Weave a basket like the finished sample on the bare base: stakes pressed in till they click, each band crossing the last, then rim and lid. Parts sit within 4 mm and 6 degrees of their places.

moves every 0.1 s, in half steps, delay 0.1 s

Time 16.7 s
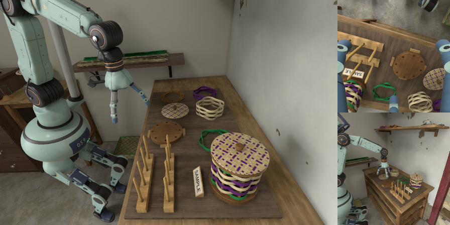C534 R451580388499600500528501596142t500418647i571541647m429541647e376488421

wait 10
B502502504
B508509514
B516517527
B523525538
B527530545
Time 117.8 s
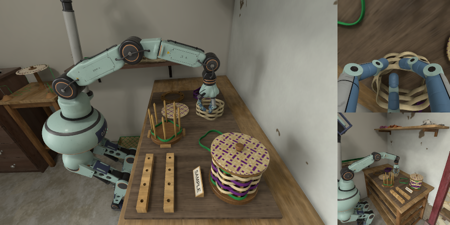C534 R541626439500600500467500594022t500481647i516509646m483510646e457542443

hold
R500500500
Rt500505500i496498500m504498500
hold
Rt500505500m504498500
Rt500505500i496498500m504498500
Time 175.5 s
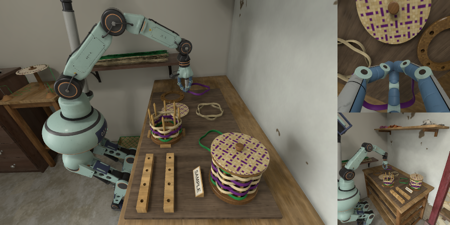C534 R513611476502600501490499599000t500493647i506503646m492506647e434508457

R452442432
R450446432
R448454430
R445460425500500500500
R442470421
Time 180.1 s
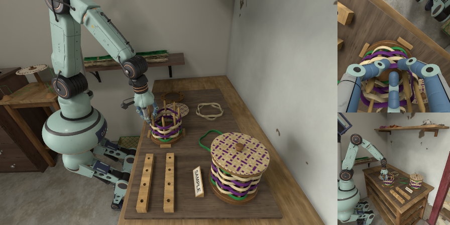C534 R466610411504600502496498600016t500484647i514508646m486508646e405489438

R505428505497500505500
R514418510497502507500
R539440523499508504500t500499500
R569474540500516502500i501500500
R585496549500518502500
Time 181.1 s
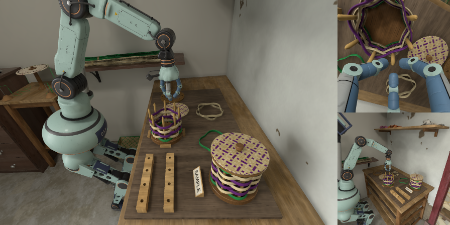C534 R498595430500600500520500598022t500481646i517509646m483509646e419497441

R580530548502518500500
R576542545500518498500
R571556542500516498500
R564566539502514498500
R560570536502512498500
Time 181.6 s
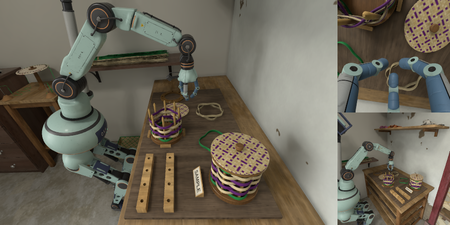C534 R519608442499600500535500594022t500481646i517509646m483509646e438512444

R557570532500512498500
R548564528500510498500
R537554522502508498500
R523540514
R511526506500502500500
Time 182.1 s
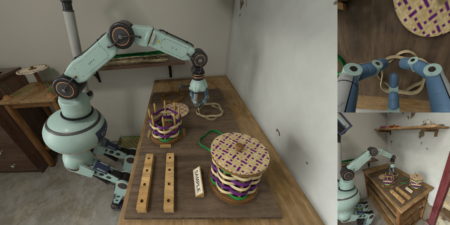C534 R530624449500600500543500590022t500481646i517509646m483509646e450527447

R504512501
R500506500
hold
hold
R500508500
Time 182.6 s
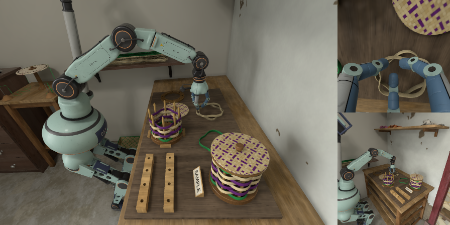C534 R531625449500600500544500590022t500481646i517509646m483509646e450528447

R500522498
R500538498
R500548498
R500542500
R500526500
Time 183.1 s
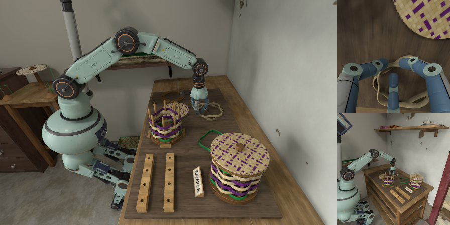C534 R531635449500600500543500590022t500481646i517509646m483509646e453533447

R500514500
R500504500
hold
Rt500504500i496498500m504498500
hold
Rt500504500i496498500m504498500
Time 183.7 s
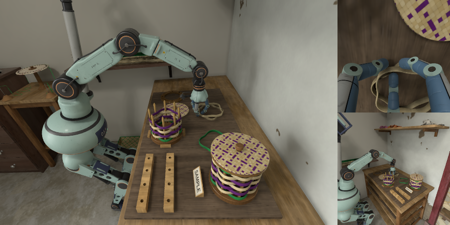C534 R531637449500600500543500590018t500483646i515509647m485508647e453534447

Rt500504500i496498500m504498500
Rt500504500i496498500m504498500
Rt500504500i496498500m504498500
Rt500504500i496497500m505497500
Rt500504500i495497500m503499500
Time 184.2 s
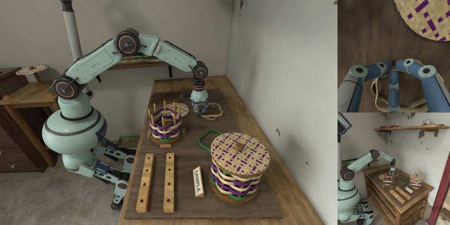C534 R531636449500600500543500590007t500489646i510506647m490506647e453533447

Rt500501499i497499498m503498498
Rt500505497i492497495m509495494
Rt500509494i488494491m514491490
Rt500511494i486494491m515491490
Ri487495493
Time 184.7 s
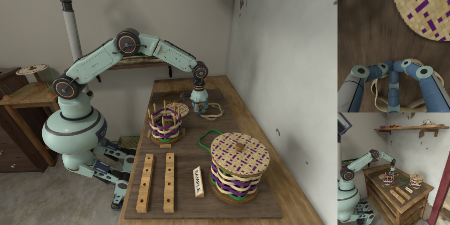C534 R531637449500600500543500590001t500491645i507503645m492505646e453533447

Rt500509495i488496493
Rm514490490
hold
hold
R500490500
R498478498
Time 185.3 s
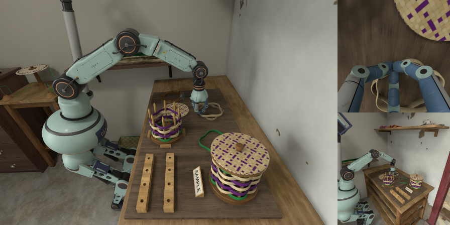C534 R531636449500600500543500590001t500492645i507503645m492505646e453533447

R491460494500500498500
R481446487i488497494m514490491
R466430480
R454420472
R449416469i488498494m514489490
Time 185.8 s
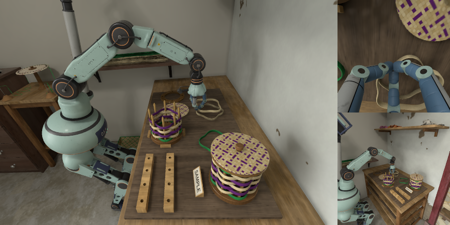C534 R525622446501600500543500590001t500492645i506503645m492505646e444519445

R449418467502500500500
R447420465
R442424462500500500500
R435436459
R428450455500500500500
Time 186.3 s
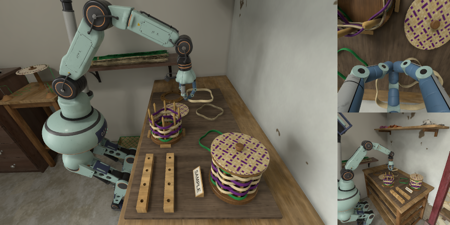C534 R510600436502600501543498590001t500492645i506503645m491505646e426501442

R419466450500500498500
R415480447
R414492443
R416498443500500500500
R414500445500500498500
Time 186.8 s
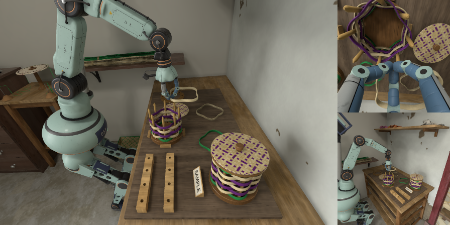C534 R487593421504600501543497590001t500492645i506503645m491505646e407490440

R415500447t499509495i488499494m514488489
R426502453
R442504462498500500500
R465508476
R482512489
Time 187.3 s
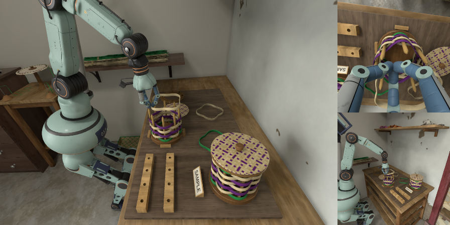C534 R468594409506600501543497590001t500492645i506503645m491504646e396486441

R495510497
hold
Ri489500495
hold
hold
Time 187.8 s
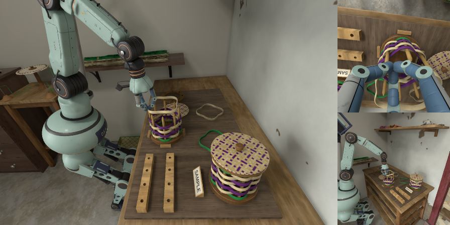C534 R466595408505600500543497590001t500492645i506503645m491505646e397486441

R502502500
R502508498500498500500
R502516498500494500500
R502522498500494500500
R502526500
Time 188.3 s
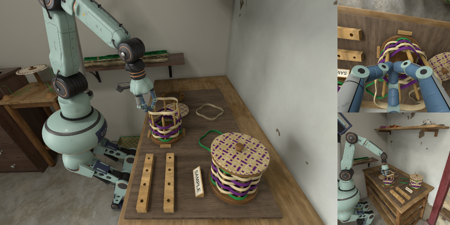C534 R467598408505600500541497591001t500492645i506503645m491505646e399487440

R500528500
R500532500
R500534500
R500534500t499509495i490501495m515487489
R500532500
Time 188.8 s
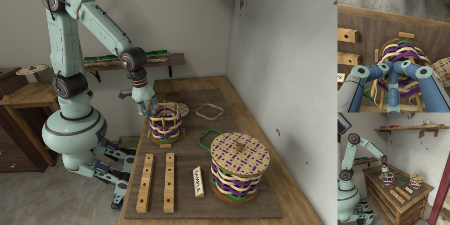C534 R467607408505600501540497592001t500492645i506503645m491505646e404489438

R500524500
R500514500t499507497i493500497m511490492
R500506500t500502499i497500499m504497498
R500504500t500499500i501501500m499500500
Rt500497500i503502500m497501500
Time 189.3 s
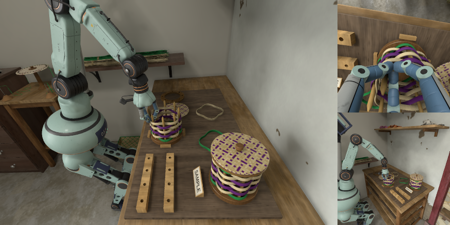C534 R467611408505600500540497592002t500491645i507503645m490505647e406490437

Rt500496500i504502500m497502500
Ri503502500
Ri503502500m498501500
Rt500498501i503502501
Rt500498501m499501500
Rt500498501i502502501
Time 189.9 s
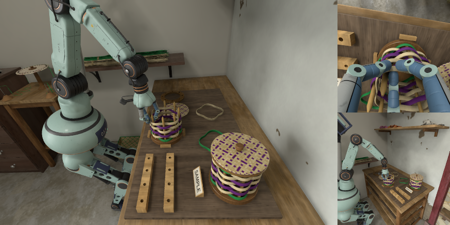C534 R467611408505600500540497591013t500486646i512507646m487507647e406490437

R500490500t500498500
R500478500500500502500
R500458500501500504500t500499500
R504442501499498504500t500497500i503502500m497502500
R520436510499494506500
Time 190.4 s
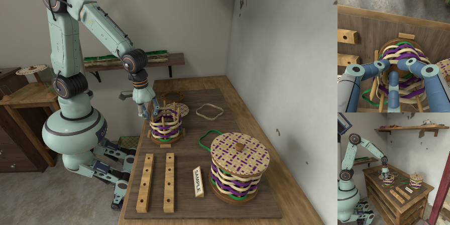C534 R467603408503600500540498592017t500484646i514508646m486508647e402488439

R542436518499488506500
R568464528499480504500t500499500
R588488536500474502500
R595500539502472500500
R595502541502472498500
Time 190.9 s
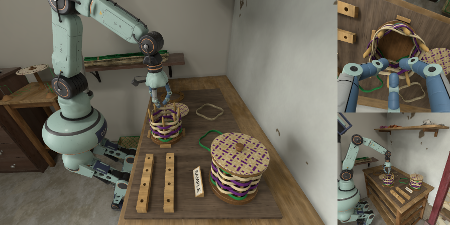C534 R486594416500600500521500598022t500481646i516510646m483510647e411492439

R593502541500474498500
R593504539500474498500
R595512539500472498500
R593524539502472500500
R586540537502476500500
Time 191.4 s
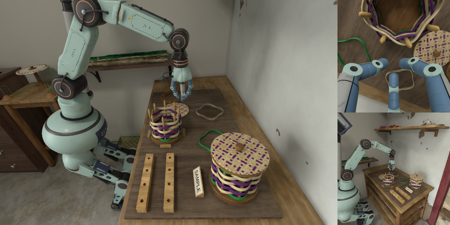C534 R512597427499600500495500600022t500481646i516510646m483510647e431505439

R580554534500478498500
R573564531500478498500
R566572528500480498500
R566576524502482498500
R562574525502484498500
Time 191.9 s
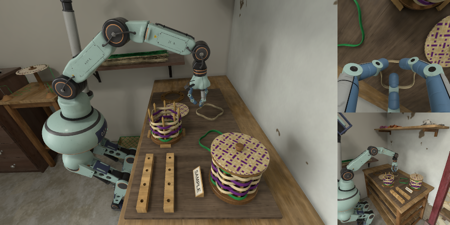C534 R532614435499600500475500597022t500481646i516510646m483510647e449527441

R551568521500486498500
R539556515500488498500
R524538510
R511526504500498498500
R502512500
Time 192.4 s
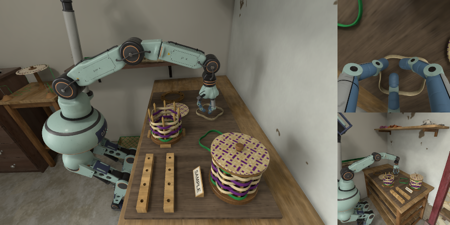C534 R541628439500600500467500594022t500481646i516510646m483510647e457543443

R500504500
hold
hold
R500510500
R500522498
R500538500
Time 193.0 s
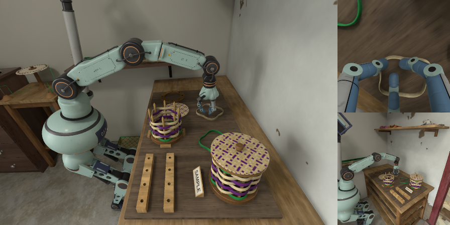C534 R541630439500600500467500594022t500481646i516510646m483510647e458544443

R500548500
R500540500
R500528500
R500512500
R500504500
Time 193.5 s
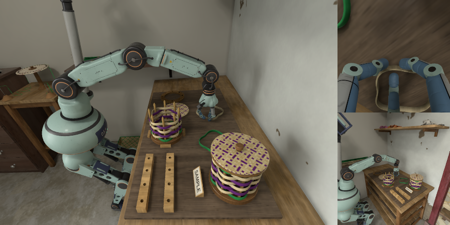C534 R541640439500600500467500594022t500481646i516510646m483510647e459548443

hold
Rt500504500i497498500m505497500
hold
Rt500504500i496498500m505497500
Rt500504500i496498500m505497499
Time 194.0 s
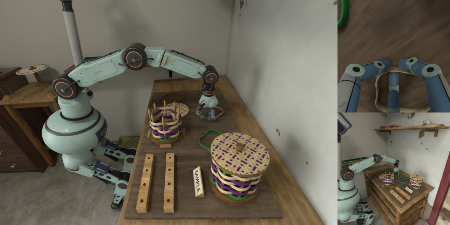C534 R541640439500600500467500594014t500485646i513508646m488507647e459548443

Rt500504500i496498500m505497499
Rt500504500i496497500m505497500
Rt500505500i496497500
Rt500502499i497498498m502498498
Rt500506496i492496495m508495494
Rt500509494i487494492m514491490
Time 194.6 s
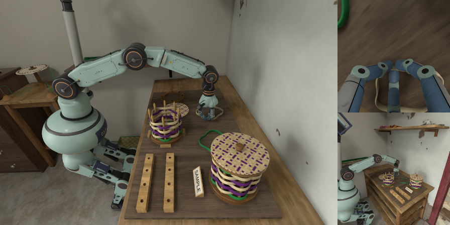C534 R541640439500600500467500594005t500490647i509505646m491505647e459548443

Rt500510494i487495492m515491490
Ri489497494m514490490
hold
hold
R500490500i490498495m513490491
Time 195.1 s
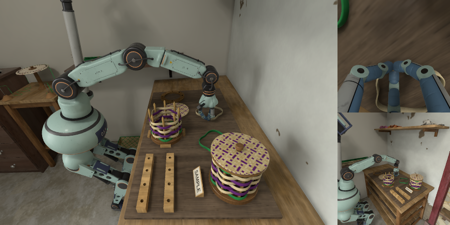C534 R541640439500600500467500594001t500491645i507503644m492505646e459548443

R500476498
R491458494
R481440487
R468426480502500500500i489499495m513489491
R456418474
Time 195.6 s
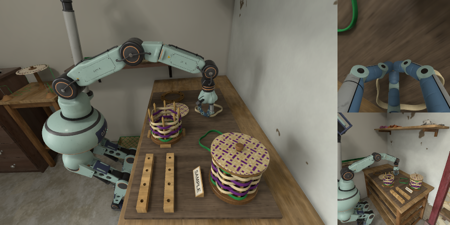C534 R538629437500600500467500594001t500491645i507503644m492505646e454536441

R451412469500500500500
R449410469500500500500
R447412467i489500495m514489490
R444418464
R438430461502500500500
